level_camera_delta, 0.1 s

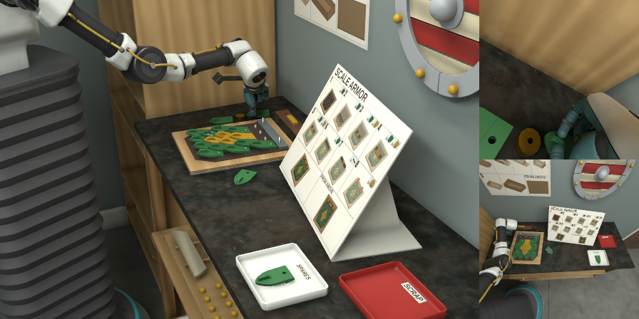R 10 745 1817, 7 99 7, -2 -7 100, 4, tips 18 33 106, 18 58 108, 6 46 62, -10 43 56, -22 42 51. Base. Camera 748, -2 44 90, 100 4 0

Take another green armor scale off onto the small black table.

R500492497500500500501t500500500i500500500m500500500r499500499l501500501 B500500500
